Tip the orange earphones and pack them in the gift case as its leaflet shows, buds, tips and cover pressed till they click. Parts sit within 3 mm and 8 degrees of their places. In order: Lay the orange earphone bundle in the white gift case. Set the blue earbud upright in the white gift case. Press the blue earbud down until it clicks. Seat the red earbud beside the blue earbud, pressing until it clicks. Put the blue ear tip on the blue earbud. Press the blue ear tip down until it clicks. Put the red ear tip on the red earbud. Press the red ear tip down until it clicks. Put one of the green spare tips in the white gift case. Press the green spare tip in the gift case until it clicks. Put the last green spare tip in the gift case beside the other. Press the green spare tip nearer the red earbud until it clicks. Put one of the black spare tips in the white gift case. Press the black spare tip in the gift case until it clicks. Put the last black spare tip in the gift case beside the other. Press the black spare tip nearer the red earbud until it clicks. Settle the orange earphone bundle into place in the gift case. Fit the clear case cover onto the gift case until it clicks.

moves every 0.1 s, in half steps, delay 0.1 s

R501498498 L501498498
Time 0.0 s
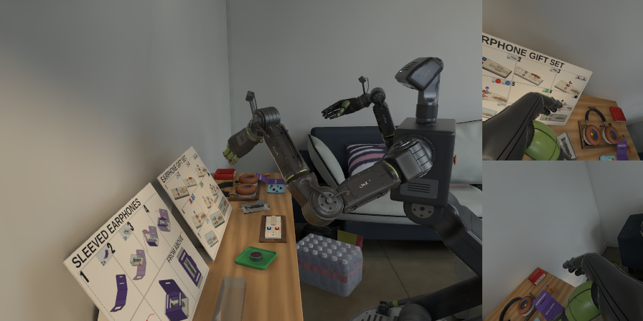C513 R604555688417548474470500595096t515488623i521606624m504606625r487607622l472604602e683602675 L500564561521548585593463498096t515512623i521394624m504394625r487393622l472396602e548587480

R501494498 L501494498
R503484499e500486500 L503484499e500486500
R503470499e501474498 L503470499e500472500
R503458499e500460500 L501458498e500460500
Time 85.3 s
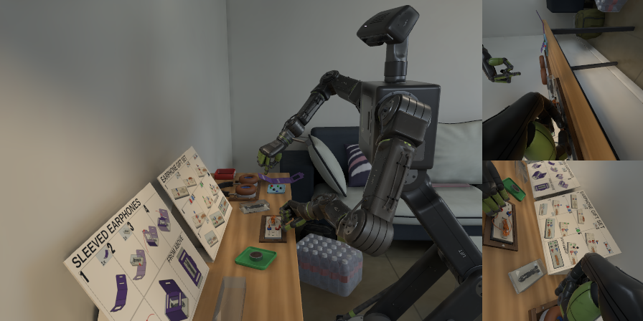C513 R522603618467594508428481433000t521544580i517547624m506544575r490541566l478539560e602518670 L529634549419559506498507400000t517464606i519445607m507457568r490460560l479460554e568591447

L499490497500500496500m500499498r500499498l500499498
L499480497501500487500
L496480498502502476500t500498499m500499498r500499499l500499499
L496488498501504469500t499501502i499497502m500501508r500501507l500501506
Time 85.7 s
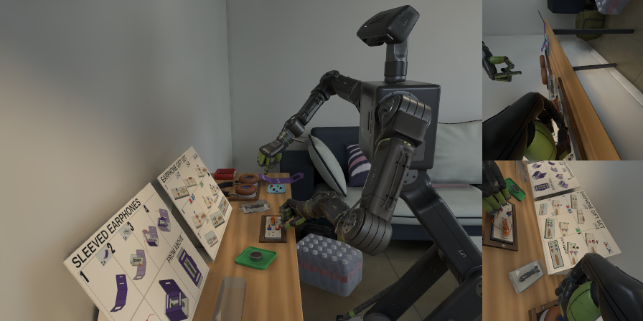C513 R522603618467594508428481433000t521544580i517547624m506544575r490541566l478539560e602518670 L528631549424564506498507400000t518460604i519447606m507456565r490459558l478459552e564588446

L497492496501502464500
L497492496502502462500
L497492496502502462500l501501502
L497492496500502463500m499499501r500499502l500500501
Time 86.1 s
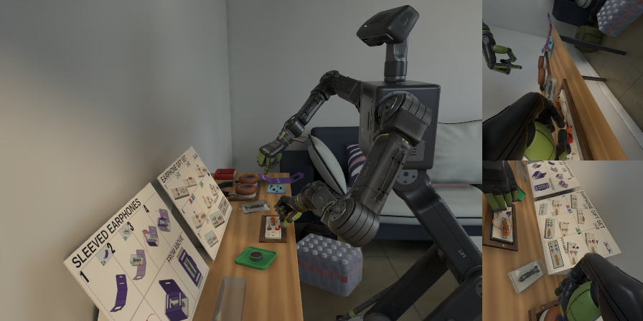C513 R522603618467594508428481433000t521544580i517547624m506544575r490541566l478539560e602518670 L528631548443582508498509400000t517462606i518444608m507457573r490460565l478461558e555580445

L496494495500502463500l500500501
L495494497502502462500
L495494497502502462500i500500499m500500501
L496494495502502462500
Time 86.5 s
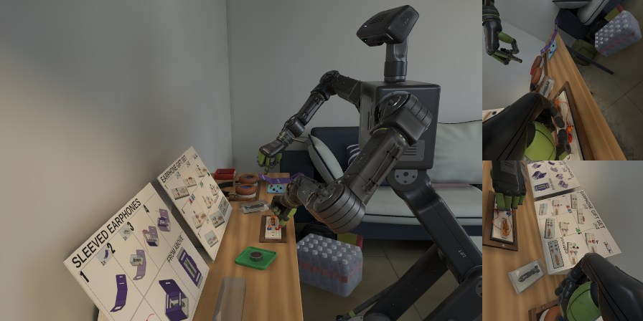C513 R522603618468594508428481433000t521544580i517547624m506544575r490541566l478539560e602518670 L528630548467594509499510400000t517462606i518444609m506456574r490459566l478461559e547571445

L497494496502502462500
L497496496501502462500
L495496497501502462500
L495496497502502462500
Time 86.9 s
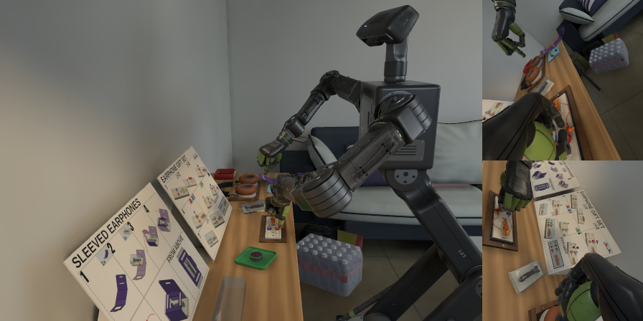C513 R522603618467594508428481433000t521544580i517547624m506544575r490541566l478539560e602518670 L528630547495599510501510401000t517462606i519444608m506457574r490459566l478461559e540562447

L495496497502502462500e484486516
L496496495501502462500
L497496496501502462500
L499498497502502462500
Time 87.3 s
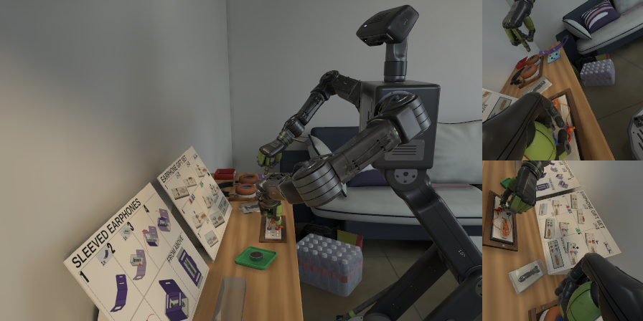C513 R522603618467594508428481433000t521544580i517547624m506544575r490541566l478539560e602518670 L527629547522597511502511401000t517462606i519444608m506457574r490459566l478461559e538562451

L496498498501502464500
L496498498501502464500
L495502497501502469500
L494506499502502476500
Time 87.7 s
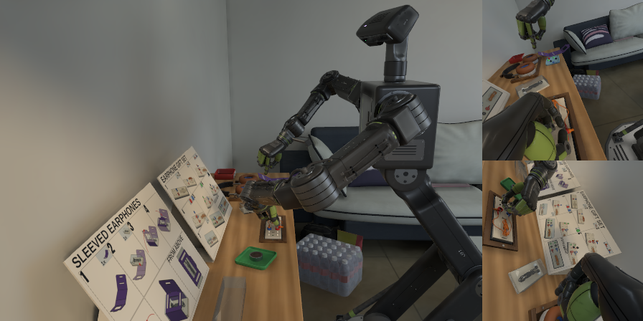C513 R522603618467594508428481433000t521544580i517547624m506544575r490541566l478539560e602518670 L527629547548587512504511401000t517462606i519444608m506457574r490459566l478461559e538567456

L498504499501502485500
hold
hold
L501498498
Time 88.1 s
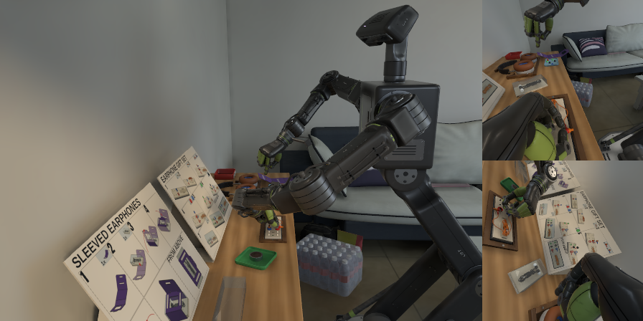C513 R522603618467594508428481433000t521544580i517547624m506544575r490541566l478539560e602518670 L527630547556582512504512401000t517462606i519444608m506457574r490459566l478461559e538569459

hold
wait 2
L501500498491498509500
L501504498483496518500e484470496
L503504499481498522500
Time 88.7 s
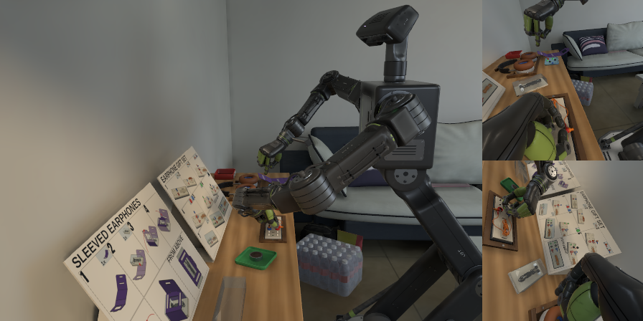C513 R522603618467594508428481433000t521544580i517547624m506544575r490541566l478539560e602518670 L526630547552585509504507400000t517462606i519444608m506457574r490459566l478461559e536566458

L503504499480498521500
L502504501479498522500
L502504501481498522500
L504506500489498512500
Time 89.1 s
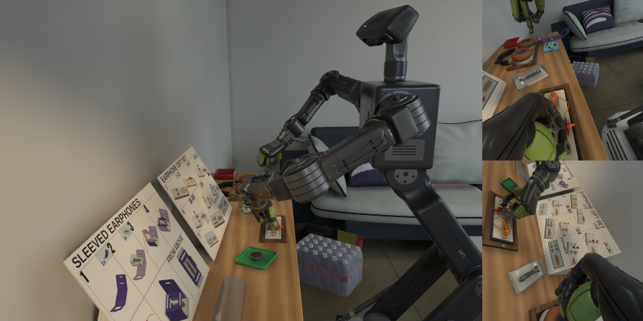C513 R522603618468594508428481433000t521544580i517547624m506544575r490541566l478539560e602518670 L526632547537593495506493400000t517462606i519444608m506457574r490459566l478461559e533559459

L503508499
L504504497
L504500497
L505498498
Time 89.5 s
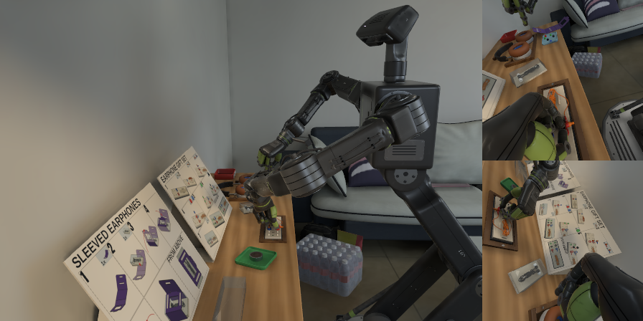C513 R522603618468594508428481433000t521544580i517547624m506544575r490541566l478539560e602518670 L526633547534594492507490401000t517462606i519444608m506457574r490459566l478461559e533559460

L506498497
L506498497
L505498498
hold
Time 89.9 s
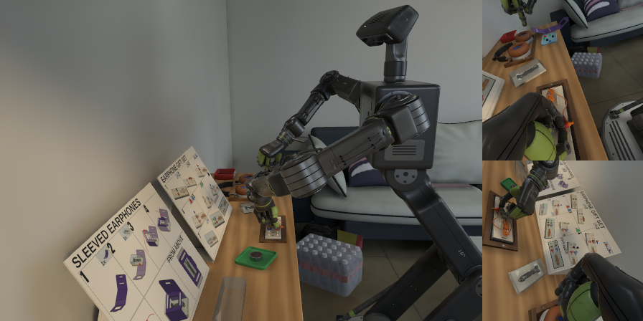C513 R522603618467594508428481433000t521544580i517547624m506544575r490541566l478539560e602518670 L527633546534594493507490401000t517462606i519444608m506457574r490459566l478461559e533559459

hold
hold
L501492498t500505500i499495500
L501486498500500504500
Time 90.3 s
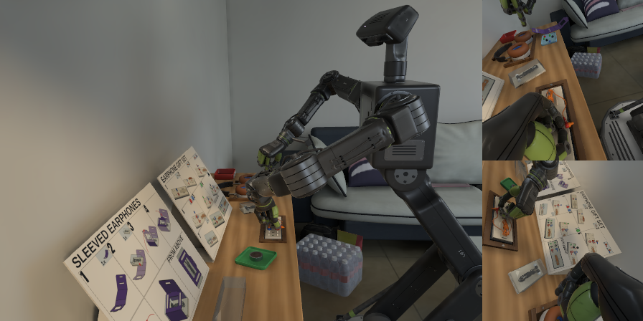C513 R522603618467594508428481433000t521544580i517547624m506544575r490541566l478539560e602518670 L527633546534594492507490401000t517462606i519443608m506457574r490459566l478461559e533559459

L504484497500502516500
L510488499502504529500i500499500e495474488
L513492501504504534500e496474486
L513494501505504537500
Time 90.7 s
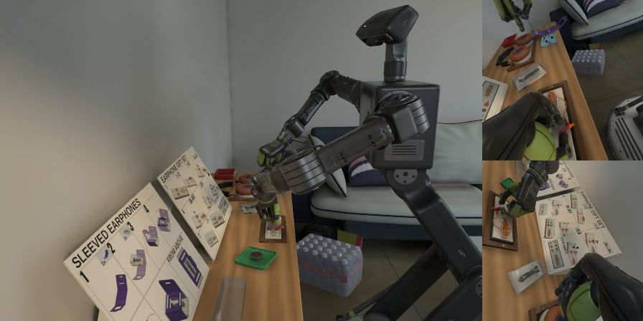C513 R522603618468594508428481433000t521544580i517547624m506544575r490541566l478539560e602518670 L528631547520598493506491401003t517466606i518439608m506457574r490459566l478461559e532554457

L512494500505504537500
L511494501504506534500
L512496500504506534500
L511496501505504537500
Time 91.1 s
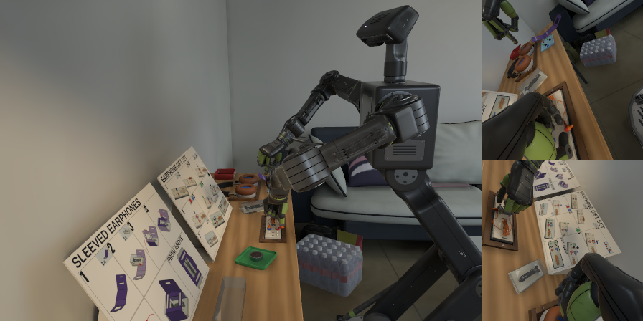C513 R522603618467594508428481433000t521544580i517547624m506544575r490541566l478539560e602518670 L529630547494600496504496400003t517467606i518439608m506457574r490459566l478461559e534556453

L512498500504504539500
L510498499502504538500
L509498500503504536500
L511500501505504537500
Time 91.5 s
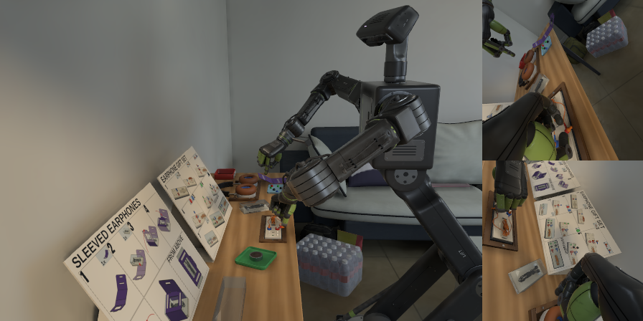C513 R522603618467594508428481433000t521544580i517547624m506544575r490541566l478539560e602518670 L530630548467594499502499400003t517467606i518439608m506457574r490459566l478461559e539564451

L512502500505504537500e526538494
L512500500505504537500
L511500501505506537500
L511502501503506536500
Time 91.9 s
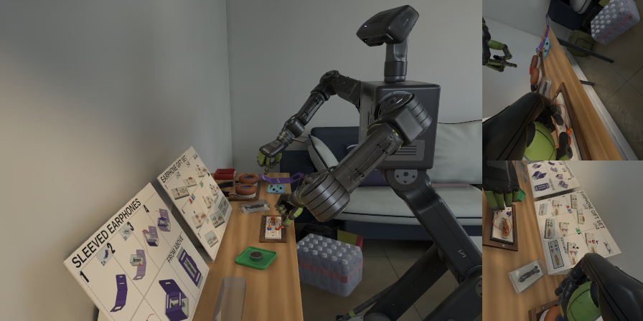C513 R522603618467594508428481433000t521544580i517547624m506544575r490541566l478539560e602518670 L531630548443582503499503400003t517467606i518439608m506457574r490459566l478461559e545573449

L510502499502504538500
L510502499503504536500
L507500499504502523500
hold
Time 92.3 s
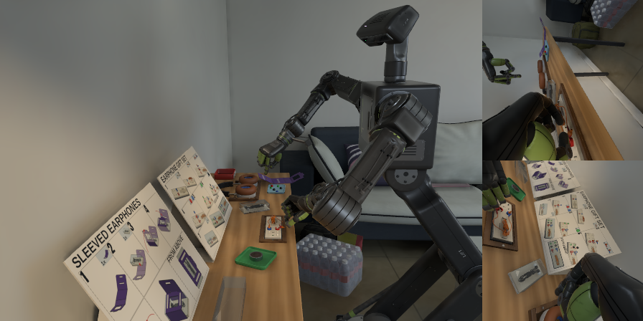C513 R522603618467594508428481433000t521544580i517547624m506544575r490541566l478539560e602518670 L533630548425565507495504400003t517467606i518439608m506457574r490459566l478461559e551580449

hold
hold
hold
hold
L496506498497504501500
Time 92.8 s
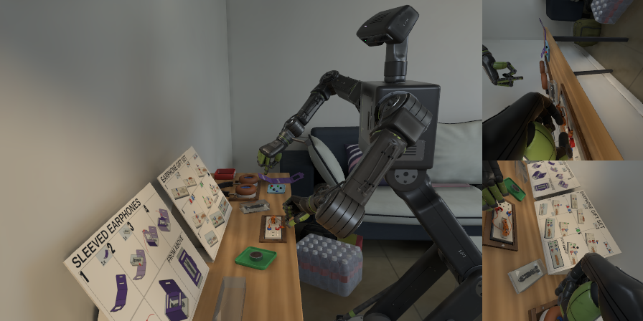C513 R522603618468594508428481433000t521544580i517547624m506544575r490541566l478539560e602518670 L532630549424564507495505400003t517467606i518439608m506457574r490459566l478461559e552580449

L492514498496506500500
L489516499497504501500
L491514500497502501500
L494512499
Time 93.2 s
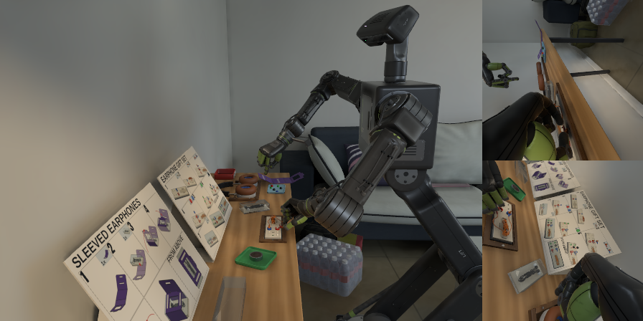C513 R522603618468594508428481433000t521544580i517547624m506544575r490541566l478539560e602518670 L530633549424564508492502400003t517467606i518439608m506457574r490459566l478461559e551579449

L494508499500502500500e494496503
L496504498
hold
Lt501501500
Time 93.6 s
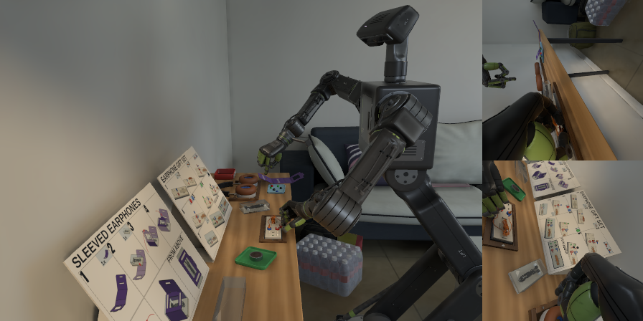C513 R522603618467594508428481433000t521544580i517547624m506544575r490541566l478539560e602518670 L529635549424564508491502400003t517467606i518439608m506457574r490459566l478461559e550579450

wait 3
Lt501496501i501505500
hold
Li500504500
hold
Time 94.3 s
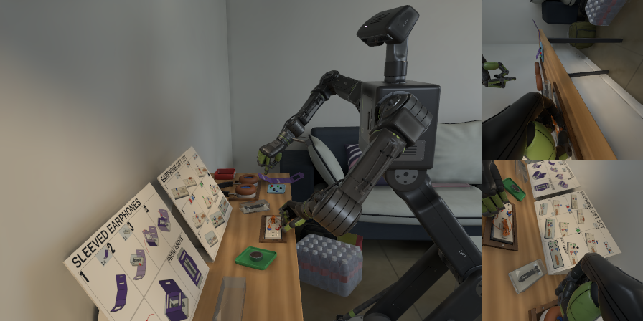C513 R522603618467594508428481433000t521544580i517547624m506544575r490541566l478539560e602518670 L529635549424564508491502400000t517464606i519443608m506457574r490459566l478461559e550579450

Lt501502499
Lt501499498i501504498m500500498r500500498l501500499
Lm500500497r500500497l501500497
Lt501498499m500500497
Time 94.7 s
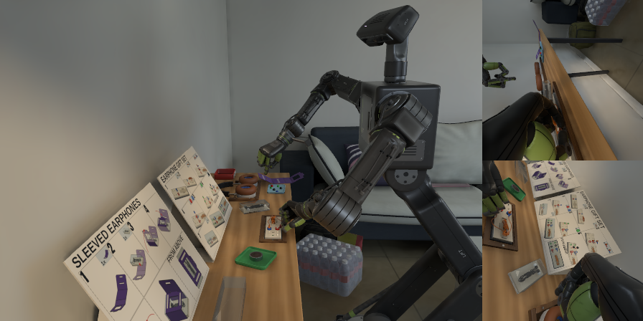C513 R522603618468594508428481433000t521544580i517547624m506544575r490541566l478539560e602518670 L529635549424564508491502400000t518463605i519445607m506457572r490459565l479461558e550579450

Lt500498500i500503499m500500497r500500497l500500497
Lm500500497r500500497
Li500503499m500500497l500500498
Lt501497499m500500497r499500497l500499498e511508497
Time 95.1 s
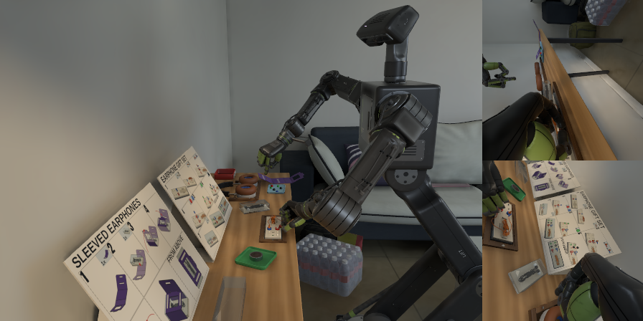C513 R522603618467594508428481433000t521544580i517547624m506544575r490541566l478539560e602518670 L529635549424564508491502400000t517462605i519446608m506456569r491460561l479461555e550579450

Li501503499m500500497e534524489
Lt500499500m500499498r500499498e549536486
Li500502499e555540487
Lm500500501r500499501l500500501e558538491
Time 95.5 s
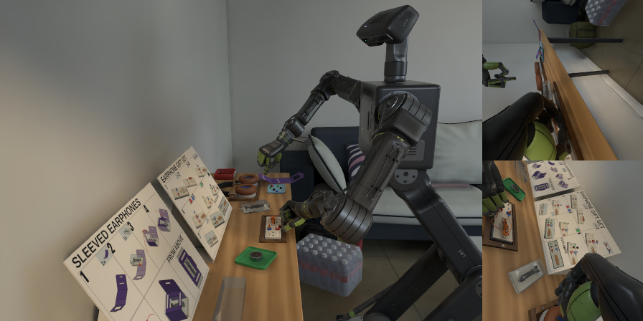C513 R522603618467594508428481433000t521544580i517547624m506544575r490541566l478539560e602518670 L529635549424564508491502400000t518462605i519446608m506456566r490459559l478460554e559585447

Lt500500501m500501503e557536495
Li500501500m500501503r500500503l501501502e558536498
Lm500500503l501501502e559534501
Lt500501500m500500503r500501502l501501502e559532505
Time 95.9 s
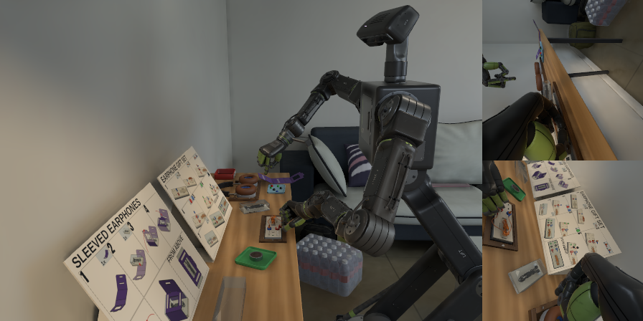C513 R522603618468594508428481433000t521544580i517547624m506544575r490541566l478539560e602518670 L529635549424565508491502400000t517462606i519446608m506457569r490459562l479461556e571593446

Lr500501502l500500502e559530509
L499498497m500500502e558528511
L499492497499498497500i500498500r500500502e535516508
L499482497499498493500t501499501m500500502r500500502l500500502e501502503
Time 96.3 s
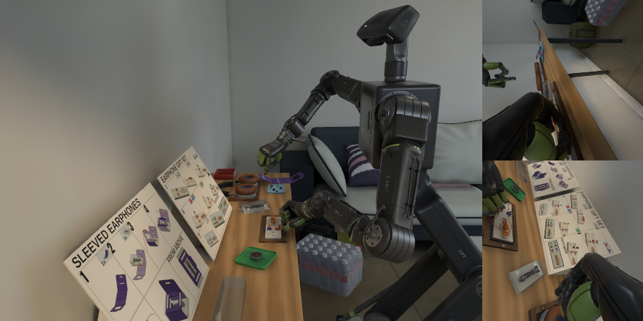C513 R523603618467594508428481433000t521544580i517547624m506544575r490541566l478539560e602518670 L529634549425565508491502400000t517463606i519446608m506457571r490460564l479461558e581598448

L498480499501500482500m500500502r500500502
L496486498500500470500m500500502
L496490495501500464500
L496492495501500462500
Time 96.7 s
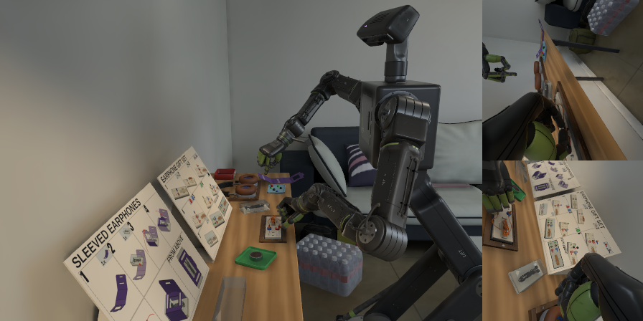C513 R522603618467594508428481433000t521544580i517547624m506544575r490541566l478539560e602518670 L529632549439578508492504400000t518462607i519444608m506457574r490460566l479461559e573594448

L497492496501500462500
L497492496501500462500
L497494496500500459500
L495494497500500459500
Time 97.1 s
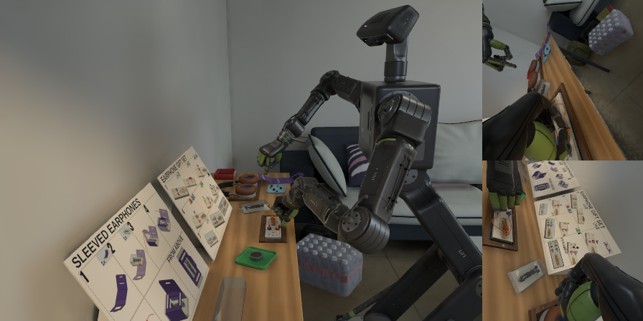C513 R522603618467594508428481433000t521544580i517547624m506544575r490541566l478539560e602518670 L529631548464593508493506400000t518462607i519444608m506457574r490460566l479461559e563588448

L496494495501500462500
L496494495501500462500
L496496495501500462500
L496496498502500460500
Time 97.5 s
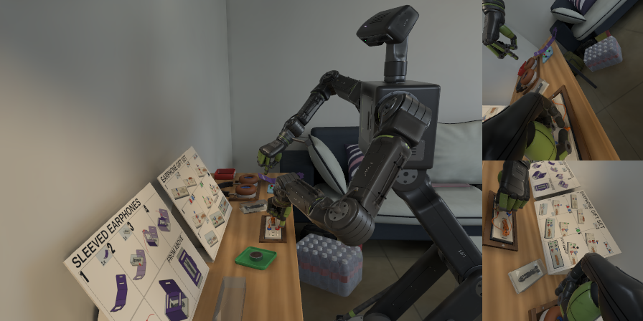C513 R522603618467594508428481433000t521544580i517547624m506544575r490541566l478539560e602518670 L529631547492599508495507400000t518462607i519444608m506457574r490460566l479461559e556584449

L497496496502500460500
L496496498501500462500
L496496498501500462500
L496496495501500462500
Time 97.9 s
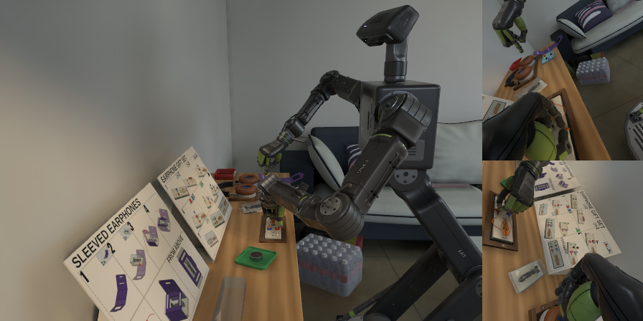C513 R522603618467594508428481433000t521544580i517547624m506544575r490541566l478539560e602518670 L529630547521597508498509400000t518462607i519444608m506457574r490460566l479461559e552583454

L497498496501500462500
L497498496499500461500
L497498496499500461500
L496500495500500463500
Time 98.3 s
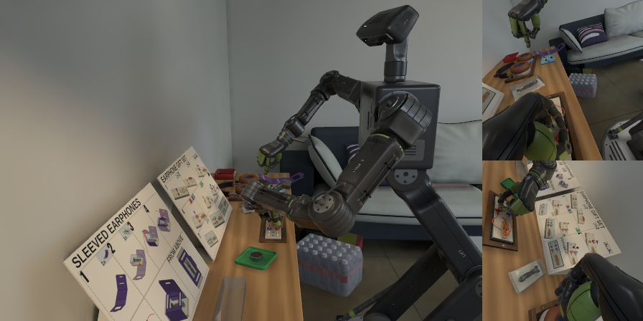C513 R522603618467594508428481433000t521544580i517547624m506544575r490541566l478539560e602518670 L529630547549587508500509400000t518462607i519444608m506457574r490460566l479461559e549584460

L495504497500500466500
L494506499499500472500
L496506498500500484500
L499502497
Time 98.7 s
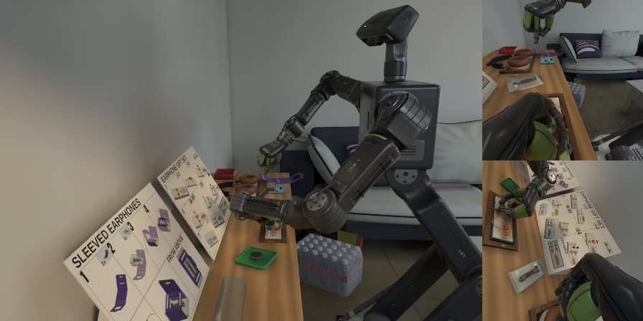C513 R522603618468594508428481433000t521544580i517547624m506544575r490541566l478539560e602518670 L528631547565575508502509400000t518462607i519444608m506457574r490460566l479461559e547584466

hold
hold
L498498499494502511500
L497500501488504521500
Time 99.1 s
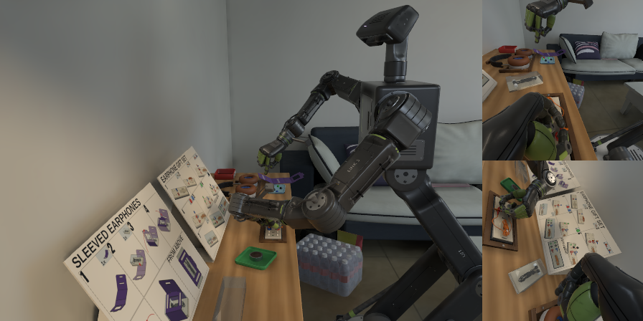C513 R522603618467594508428481433000t521544580i517547624m506544575r490541566l478539560e602518670 L528631546563577507501507400000t518462607i519444608m506457574r490460566l479461559e546584466

L497498501486506526500
L497498501485508528500
L496498503486508526500
L499500502486506526500
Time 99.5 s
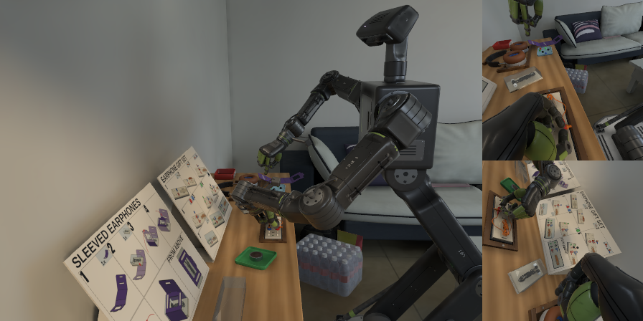C513 R522603618467594508428481433000t521544580i517547624m506544575r490541566l478539560e602518670 L527632547547588494496496400000t518462607i519444608m506457574r490460566l479461559e544581465

L499500502486506526500
L499500502487506525500
L500504500493504517500
L501508498
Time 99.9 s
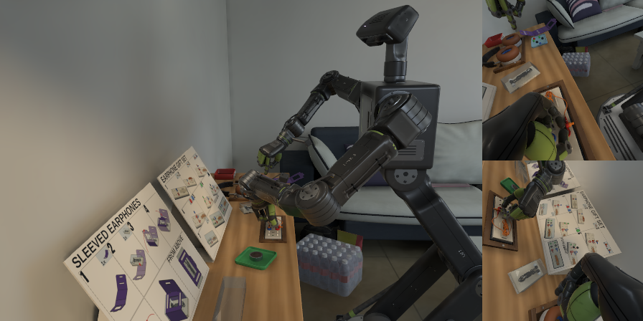C513 R522603618467594508428481433000t521544580i517547624m506544575r490541566l478539560e602518670 L526632547531594485493486401000t518462607i519444608m506457574r490460566l479461559e542579465

L504506497500500500500
L506502497
L508500498
L508498498
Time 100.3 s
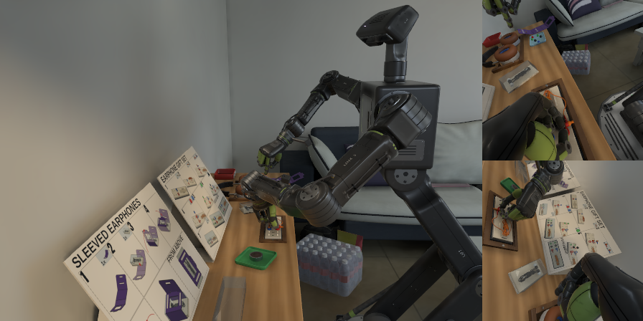C513 R522603618467594508428481433000t521544580i517547624m506544575r490541566l478539560e602518670 L526634547531594485493486401000t518462607i519444608m506457574r490460566l479461559e543580465

hold
hold
hold
hold
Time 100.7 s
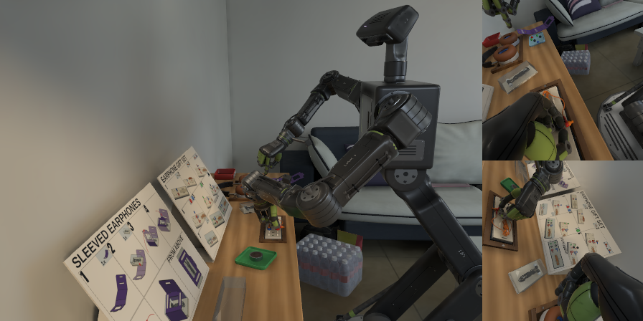C513 R522603618467594508428481433000t521544580i517547624m506544575r490541566l478539560e602518670 L527634547531594485493486401000t518462607i519444608m506457574r490460566l479461559e543580465

L501492498t499505500i499495500
L501486498501500503500
L504484497503502515500
L510488499505502528500t500502500
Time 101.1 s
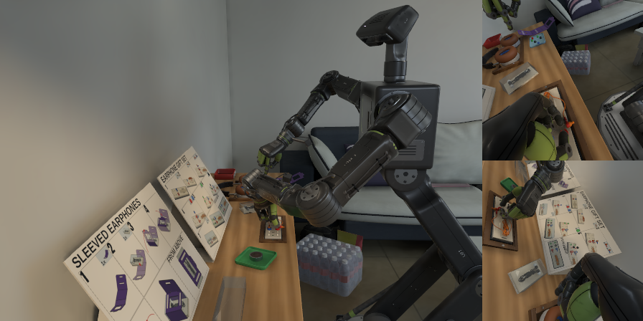C513 R522603618468594508428481433000t521544580i517547624m506544575r490541566l478539560e602518670 L527632547527595485493486401003t517466607i518439608m506457574r490460566l479461559e543579463

L513492501507502533500
L512494500508502536500e510496469
L512494500508502536500
L512494500509504534500
